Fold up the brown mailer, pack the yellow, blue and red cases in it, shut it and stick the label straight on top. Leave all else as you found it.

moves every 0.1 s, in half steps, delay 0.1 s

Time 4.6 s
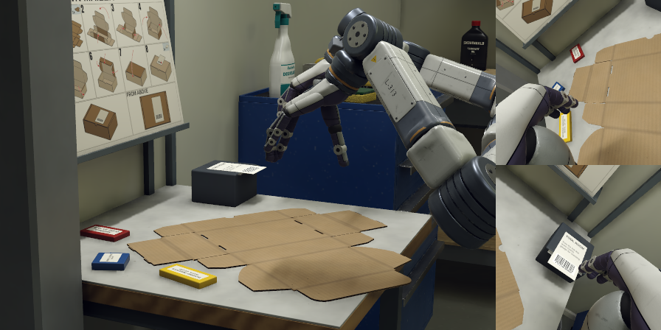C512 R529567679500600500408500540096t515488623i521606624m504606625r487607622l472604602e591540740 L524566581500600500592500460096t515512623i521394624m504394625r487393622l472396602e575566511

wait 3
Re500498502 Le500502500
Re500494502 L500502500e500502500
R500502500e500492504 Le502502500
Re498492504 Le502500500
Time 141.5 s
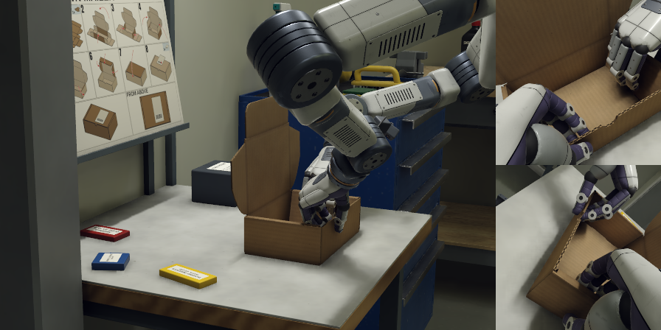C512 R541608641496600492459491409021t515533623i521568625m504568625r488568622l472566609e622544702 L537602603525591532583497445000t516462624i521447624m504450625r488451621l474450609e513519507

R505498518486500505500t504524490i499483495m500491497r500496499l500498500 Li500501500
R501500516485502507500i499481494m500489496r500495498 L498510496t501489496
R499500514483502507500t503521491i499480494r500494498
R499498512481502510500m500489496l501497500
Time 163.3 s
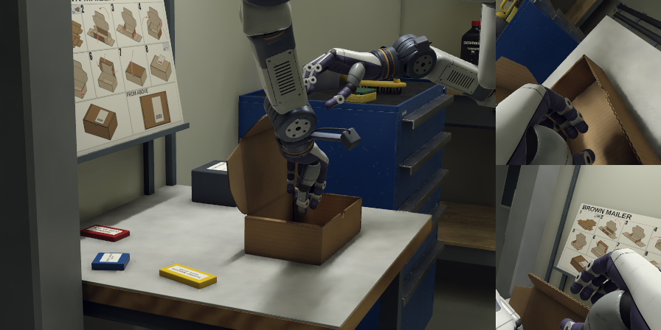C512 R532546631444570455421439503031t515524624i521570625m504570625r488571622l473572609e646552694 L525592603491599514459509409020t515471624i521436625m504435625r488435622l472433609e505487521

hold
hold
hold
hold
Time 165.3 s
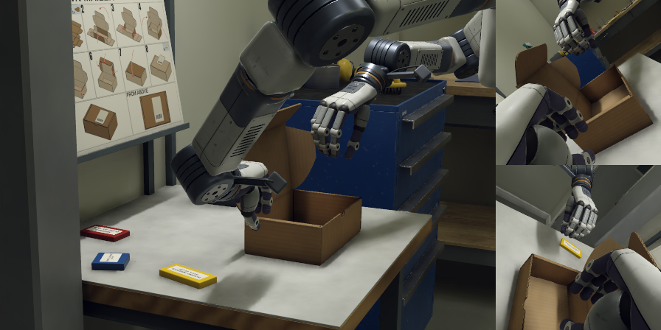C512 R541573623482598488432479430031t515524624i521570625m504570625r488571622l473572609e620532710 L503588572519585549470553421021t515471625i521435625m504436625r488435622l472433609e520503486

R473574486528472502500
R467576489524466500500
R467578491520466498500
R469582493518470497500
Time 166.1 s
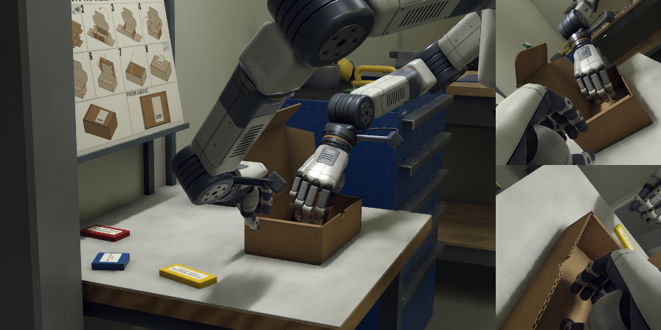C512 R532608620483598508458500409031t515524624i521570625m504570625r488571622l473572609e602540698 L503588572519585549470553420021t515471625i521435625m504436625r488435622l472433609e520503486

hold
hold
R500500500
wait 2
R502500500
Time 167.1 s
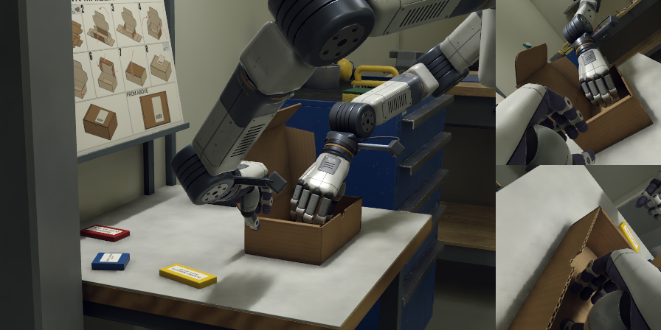C512 R533608620483598508458500409031t515524624i521570625m504570625r488571622l473572609e603540698 L503588572519585549470553420021t515471625i521435625m504436625r488435622l472433609e520503486

hold
R500514500 L461498517516500495500
R498526500 L423498535529500488500
R498528500 L398498547537500485500
R496520502500502500500 L404500548535500487500
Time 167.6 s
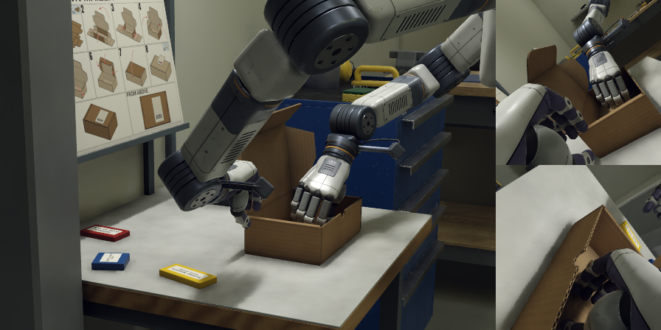C512 R533610620482598508458500409031t515524624i521570625m504570625r488571622l473572609e603541697 L497587575522580557472561426021t515471625i521435625m504436625r488435622l472433609e517508491

R501518506 L439502565529500490500
L481506584518500495500
R501518506i500503501 L520504567508496497500
Rt501500500i500504501 L544498524502488500500
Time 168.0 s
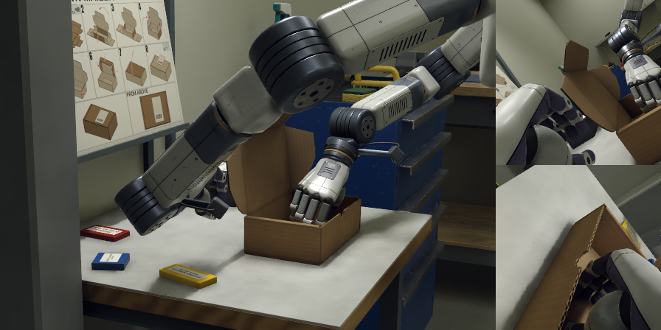C512 R532611619482598507458499409030t514524624i521568625m504570625r488571622l473572609e603542697 L485587590527565571477576439021t515471625i521435625m504436625r488435622l472433609e514522510

L557494491500476500500e521470410
Ri500504502 L561492485498466500500
L558494495494460501500
Rt502500500i501506502 L555494507492460501500
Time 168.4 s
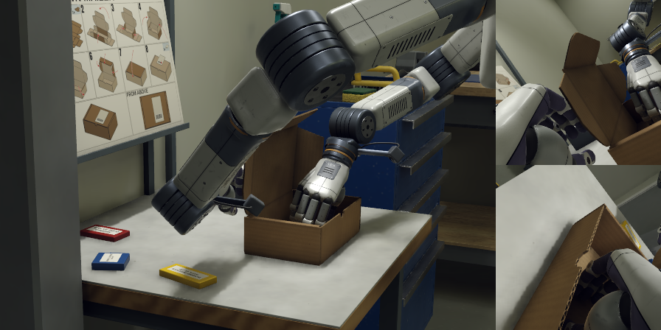C512 R532611619482598507458499409031t514523624i521567625m504570625r488571622l473572609e603542697 L495586590515565574487576436020t515471625i521436625m504436625r488435622l472433609e519517493

L550494518492462501500
Rt502501500i501508502 L546494524492462501500
L539496531492462501500i501495502
Ri500509502 L535496533492462501500i501493502
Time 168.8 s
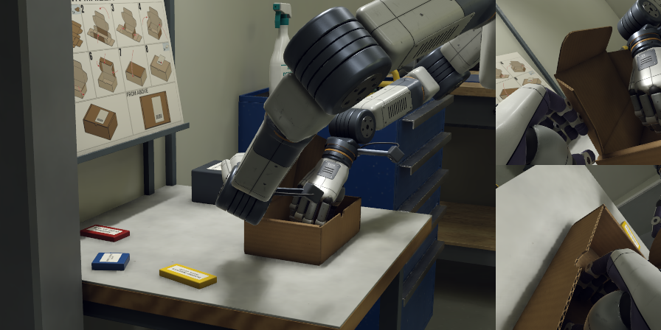C512 R532611619482598507458498409031t515523624i521567625m504570625r488571622l473572609e603542697 L502585592497569572503572431019t515471625i520440624m504436625r488435622l472433609e525518484

L514494501494482499500i501493502
Ri500510502 L488490455496506498500i501493502
Rt501501500 L467478418492510499500
Ri501510501 L468466408488500497500
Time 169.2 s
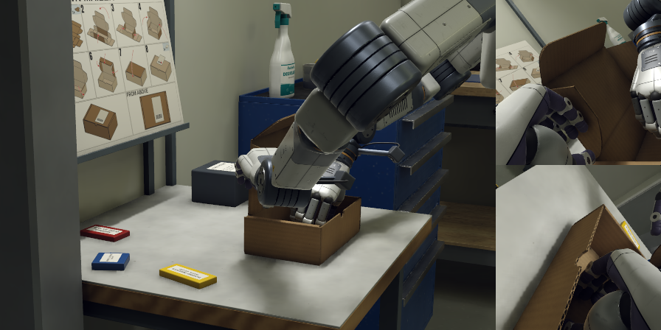C512 R532611620482598507458498409030t515524624i521568625m504570625r488571622l473572609e603542697 L506584592488572568512569429021t515471625i521434626m504436625r488435622l472433609e531519478

L480470433490494497500i500502499
L489484469i499503499
Ri500510502
Rt500499500
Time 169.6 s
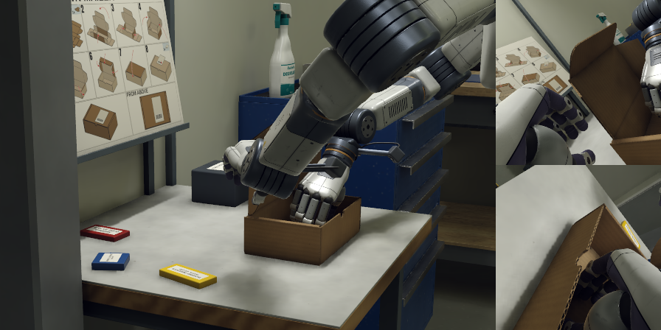C512 R532611620482598507458499409030t516525624i521569625m504570625r488571622l473572609e603542697 L502579578489576564513565425022t515471625i521434626m504436625r488435622l472433609e534509471

Ri501511502 Li500501500
hold
hold
L494504501
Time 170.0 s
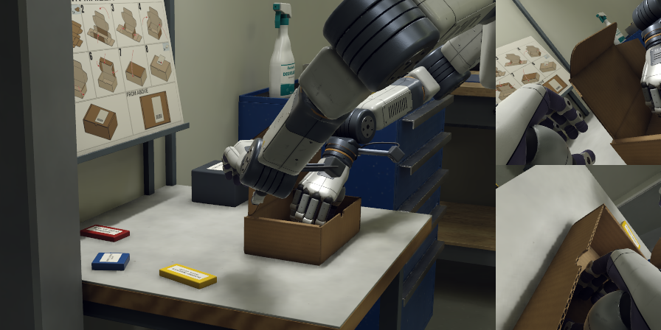C512 R532611620482598507458498409030t516524624i521569625m504570625r488571622l473572609e603542697 L502579578489576564513565425021t515471625i521435626m504436625r488435622l472433609e534509471

Ri501512502 L494504501498500500500
hold
hold
Rt499499501i500513502
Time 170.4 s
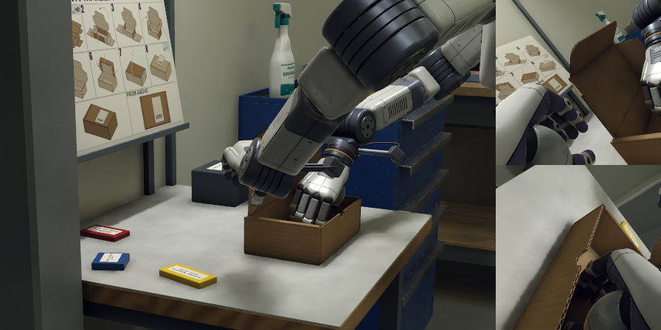C512 R532611620482598507458498409030t516524624i521569625m504570625r488571622l473572609e603542697 L501579578489577563513564424021t515471625i521435626m504436625r488435622l472433609e534509471

hold
R502502502t499498501 L496504498496504500500t500509500i500491500m500491500r500491500l500491500
R504462500 L494508495484510499500t500517500i500482500m500483500r500483500l500485500
R506420498t500499500i501511501e494468521 L489510491472516500500t500516500m500484500r500485500
R506386496i500496499 L489510489466520501500r500490500
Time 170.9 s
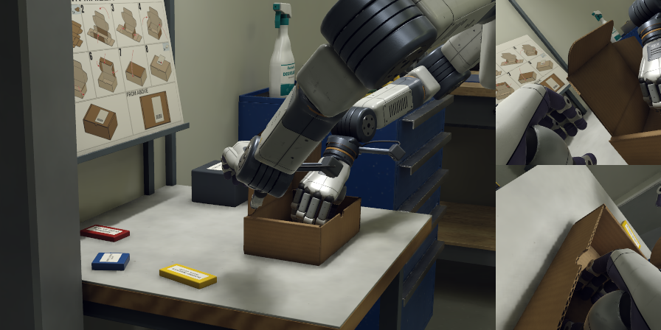C512 R533609620483598508458500409037t515523625i521579627m504570625r488571622l473572609e603541698 L501580578490579560511561422036t515479625i521427626m504428625r488427622l472425610e533507471

R519394506498504500500t500492499i500499498m500508500r500508500l499509500 L493512489464522501500l500495500
R541428531490516501500t500486500i500505499m500514500r500512500l500512501 L493514489464520501500l500497500
R561460557484528503500m500513500r500512500 L493514489464520501500
R574478568482534503500t500492500i500505500r500508500 L491514489464520501500
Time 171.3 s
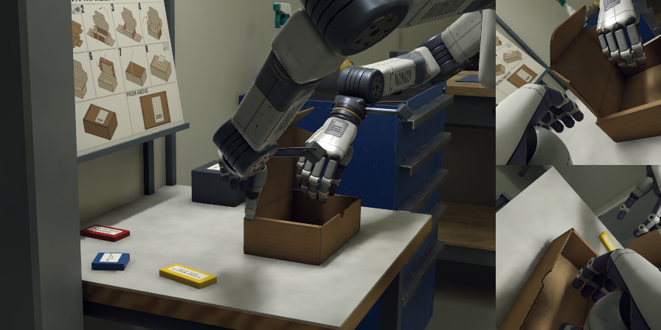C512 R536589621482598507454498411047t515517625i521580626m504577626r488577622l472580609e606534704 L499583575497591542499541409056t515489625i521417626m504418625r488417622l472415609e526498476

R576480570480536504500l500503500 L493514489464522501500e455444558
R578480572480536504500 L493514489464522501500e459448560
R576482570480536506500 L491516487466522501500e461458563
R574482568480534506500 L481516488468522501500e467468559
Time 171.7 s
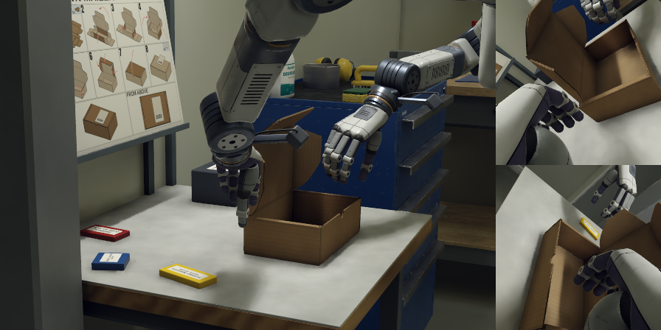C512 R551585635480598498435485426060t515509625i521585626m504584625r488585622l473586610e632528713 L498586572500598519485519403056t515489625i521417626m504418625r488417622l472415609e518487487

R574480570480534504500 L469520489476526500500e472494551
R570482568482534503500 L455524492486532501500e477528540
R565484563484532503500 L443526491494536501500
R554488550486526503500 L435528491498538500500
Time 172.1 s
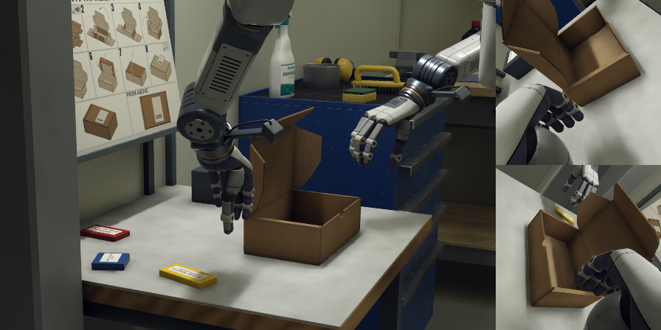C512 R565581648475596491420474445061t515509625i521585626m504584625r488585622l473587610e655513716 L493589569501600503468503405056t515489625i521417626m504418625r488417622l472415609e512486496

R543490539488520503500 L431530490500538500500
R526494520 L429532490500540500500e488584545
L433530492500538500500
L457522492500524500500
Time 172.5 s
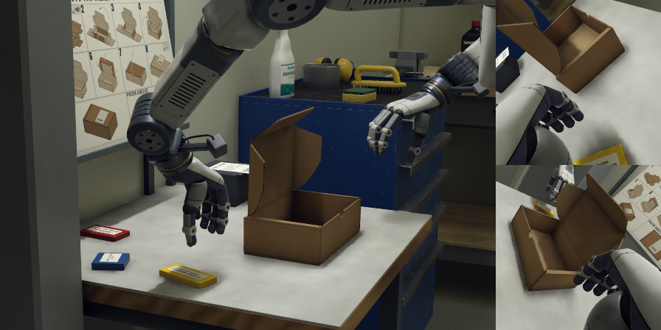C512 R574579656472595487414469459061t515509625i521585626m504584625r488585622l473587610e665500715 L480595567501600502444503417056t515489625i521417626m504418625r488417622l472415609e509497506

L480508498
hold
hold
hold
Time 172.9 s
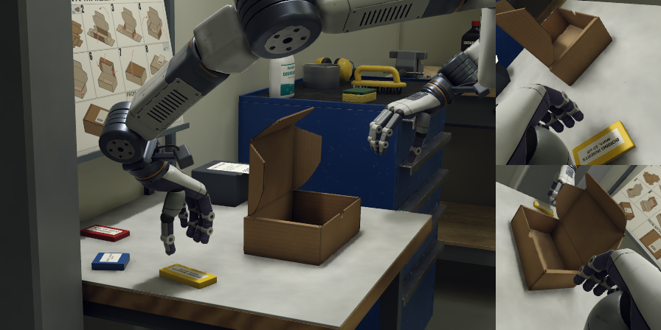C512 R574579656472595487414469459061t515509625i521585626m504584625r488585622l473587610e665499715 L474598566502600502436503423056t515489625i521417626m504418625r488417622l472415609e508503511

hold
hold
L502500500
hold
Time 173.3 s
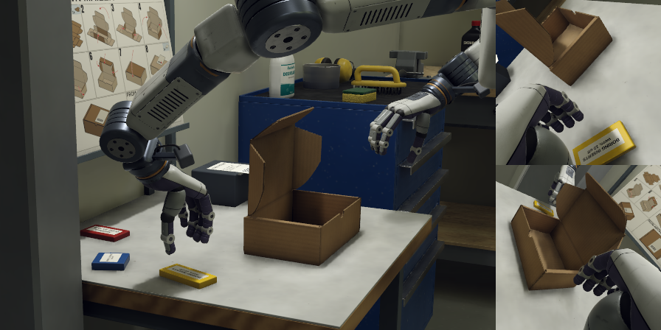C512 R574579656472595487414469459061t515509625i521585626m504584625r488585622l473587610e665499715 L474597566502600502436503423056t515489625i521417626m504418625r488417622l472415609e508503510

hold
hold
hold
L498524502500502500500
